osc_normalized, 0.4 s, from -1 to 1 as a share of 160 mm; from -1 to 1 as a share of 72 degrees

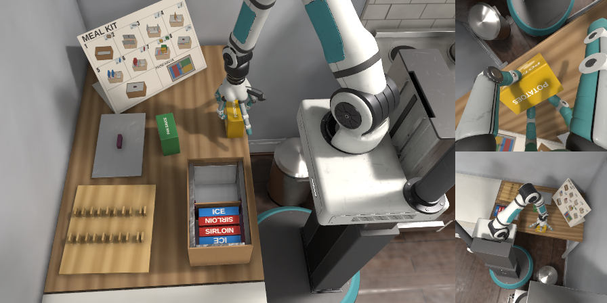R 314 -308 99, 0 0 -100, 100 6 0, 65, tips 0 -40 147, 113 -36 129, 24 33 147, -24 33 147, -112 -36 130. Base. Camera 421 544 1112, -6 -56 -83, -100 6 3

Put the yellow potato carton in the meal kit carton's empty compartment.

[0.000, 0.000, 0.000, 0.000, 0.000, 0.000, 0.42, 0.000, 0.093, -0.034, -0.039, 0.013, 0.032, -0.032, -0.053, -0.021, 0.033, -0.052, -0.022, 0.048, 0.015, 0.042, 0.000, 0.000, 0.000]
